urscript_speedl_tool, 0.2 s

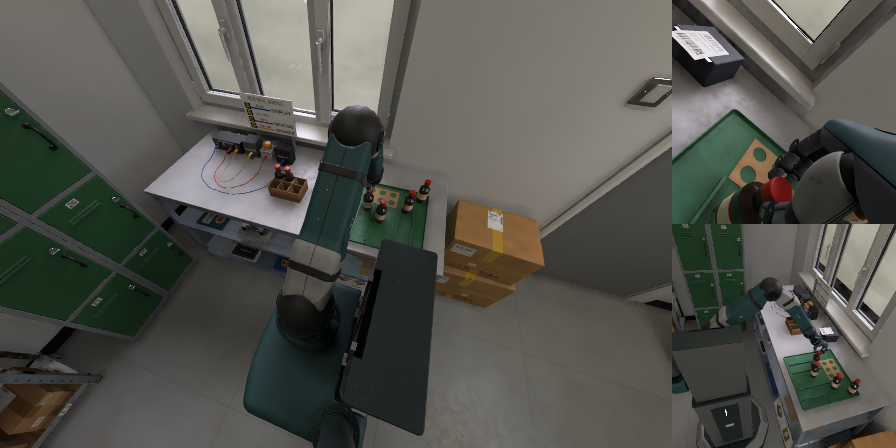R 150 717 700, 0 100 0, 37 0 93, 20, tips 15 28 124, 24 63 126, 6 64 125. Base. Head -72 54. Camera 1606, 0 81 58, 100 0 0

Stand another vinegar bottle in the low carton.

speedl(in_tool([0.067, 0.005, -0.176, 0.00, -0.01, -0.12]), a=5)
rq_move(242)
set_thumb([0.004, 0.028, -0.012])
set_index([-0.002, -0.013, -0.006])
set_middle([0.001, -0.014, -0.005])
set_base([0.000, 0.000, 0.00])
set_head([0.00, 0.00])
